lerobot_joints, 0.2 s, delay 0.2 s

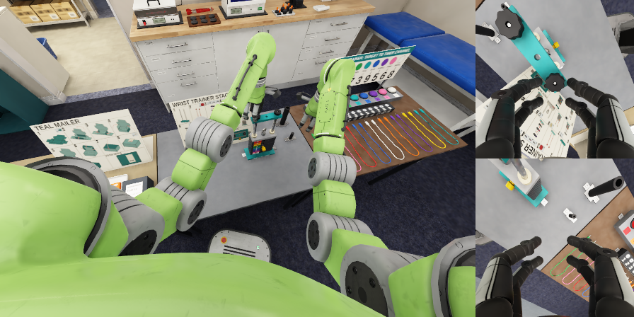R joints 0 28 48 39 126 141 144, 655 -198 264, 12 0 -99, 94 -32 11, 40, tips 19 -28 147, 18 28 147, -18 28 147, -18 -28 146. L joints -16 33 66 13 58 -146 63, 613 45 313, 0 0 -100, -98 19 0, 38, tips 19 27 147, 18 -28 147, -18 -27 146, -18 26 146. Torso joints 739. Base. Camera 101 12 809, 49 10 -87, 19 -98 0
{"right_j1.pos": 0.0, "right_j2.pos": 28.5, "right_j3.pos": 48.4, "right_j4.pos": 39.3, "right_j5.pos": 125.5, "right_j6.pos": 140.8, "right_j7.pos": 144.3, "right_grip.pos": 31, "right_thumb_x.pos": 18.5, "right_thumb_y.pos": -28.0, "right_thumb_z.pos": 146.7, "right_index_x.pos": 18.4, "right_index_y.pos": 27.5, "right_index_z.pos": 147.0, "right_middle_x.pos": -18.4, "right_middle_y.pos": 27.7, "right_middle_z.pos": 146.6, "right_ring_x.pos": -18.4, "right_ring_y.pos": -28.2, "right_ring_z.pos": 146.3, "left_j1.pos": -16.0, "left_j2.pos": 33.1, "left_j3.pos": 65.6, "left_j4.pos": 13.4, "left_j5.pos": 58.2, "left_j6.pos": -145.6, "left_j7.pos": 63.2, "left_grip.pos": 30, "left_thumb_x.pos": 18.8, "left_thumb_y.pos": 26.6, "left_thumb_z.pos": 146.7, "left_index_x.pos": 18.4, "left_index_y.pos": -27.5, "left_index_z.pos": 146.6, "left_middle_x.pos": -18.4, "left_middle_y.pos": -26.7, "left_middle_z.pos": 146.3, "left_ring_x.pos": -18.4, "left_ring_y.pos": 26.2, "left_ring_z.pos": 146.1, "t1.pos": 738.8, "forward.pos": 0.0, "left.pos": 0.0, "turn_left.pos": 0.0}

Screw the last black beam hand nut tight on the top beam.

{"right_j1.pos": 0.0, "right_j2.pos": 28.5, "right_j3.pos": 48.4, "right_j4.pos": 39.3, "right_j5.pos": 125.5, "right_j6.pos": 140.7, "right_j7.pos": 144.3, "right_grip.pos": 31, "right_thumb_x.pos": 18.5, "right_thumb_y.pos": -28.5, "right_thumb_z.pos": 145.9, "right_index_x.pos": 18.4, "right_index_y.pos": 27.5, "right_index_z.pos": 147.1, "right_middle_x.pos": -18.4, "right_middle_y.pos": 28.3, "right_middle_z.pos": 146.5, "right_ring_x.pos": -18.4, "right_ring_y.pos": -28.3, "right_ring_z.pos": 146.2, "left_j1.pos": -16.0, "left_j2.pos": 33.2, "left_j3.pos": 65.5, "left_j4.pos": 13.4, "left_j5.pos": 58.2, "left_j6.pos": -145.6, "left_j7.pos": 63.0, "left_grip.pos": 7, "left_thumb_x.pos": 18.8, "left_thumb_y.pos": 15.7, "left_thumb_z.pos": 146.7, "left_index_x.pos": 18.4, "left_index_y.pos": -13.7, "left_index_z.pos": 146.7, "left_middle_x.pos": -18.4, "left_middle_y.pos": -14.4, "left_middle_z.pos": 146.4, "left_ring_x.pos": -18.4, "left_ring_y.pos": 14.0, "left_ring_z.pos": 146.2, "t1.pos": 738.8, "forward.pos": 0.2, "left.pos": 0.1, "turn_left.pos": 0.0}
